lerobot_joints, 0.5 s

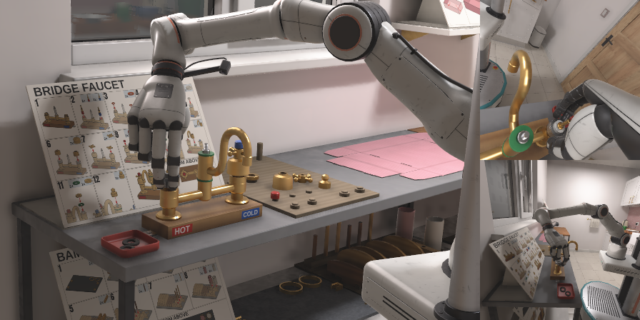R joints -34 48 55 -8 119 -161, 512 435 114, 0 1 -100, -89 46 0, 42, tips 22 35 177, 34 98 178, 9 98 178, -14 57 93, -31 55 85. Torso joints 407. Base. Camera -927 921 559, 88 -39 -26, -39 -92 4
{"j1.pos": -33.9, "j2.pos": 47.7, "j3.pos": 54.6, "j4.pos": -7.8, "j5.pos": 118.7, "j6.pos": -161.1, "grip.pos": 30, "thumb_x.pos": 21.7, "thumb_y.pos": 35.2, "thumb_z.pos": 176.6, "index_x.pos": 33.9, "index_y.pos": 97.9, "index_z.pos": 178.4, "middle_x.pos": 9.0, "middle_y.pos": 98.1, "middle_z.pos": 178.0, "ring_x.pos": -13.8, "ring_y.pos": 57.3, "ring_z.pos": 93.5, "little_x.pos": -30.6, "little_y.pos": 55.1, "little_z.pos": 84.5, "t1.pos": 406.9, "forward.pos": 0.0, "left.pos": 0.0, "turn_left.pos": 0.0}

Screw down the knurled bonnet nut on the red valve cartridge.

{"j1.pos": -34.1, "j2.pos": 48.1, "j3.pos": 54.0, "j4.pos": -8.2, "j5.pos": 119.3, "j6.pos": -161.0, "grip.pos": 24, "thumb_x.pos": 21.7, "thumb_y.pos": 40.2, "thumb_z.pos": 176.6, "index_x.pos": 33.9, "index_y.pos": 91.9, "index_z.pos": 178.4, "middle_x.pos": 9.0, "middle_y.pos": 93.1, "middle_z.pos": 178.0, "ring_x.pos": -13.8, "ring_y.pos": 57.4, "ring_z.pos": 92.9, "little_x.pos": -30.3, "little_y.pos": 55.0, "little_z.pos": 84.4, "t1.pos": 406.9, "forward.pos": -0.2, "left.pos": 0.0, "turn_left.pos": 0.0}
